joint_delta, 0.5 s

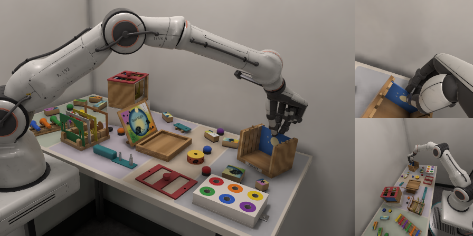R joints 45 48 60 17 43 -55, 702 -518 121, 6 -2 -100, 94 -32 7, 0, tips 21 56 176, 33 76 178, 8 76 177, -15 61 79, -31 59 72. Torso joints 472. Base. Camera -362 -746 581, 79 47 -39, 53 -85 5

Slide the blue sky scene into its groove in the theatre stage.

R500495492488513506511t500493500i500507500m500507500r500499502l500499502 B500500500
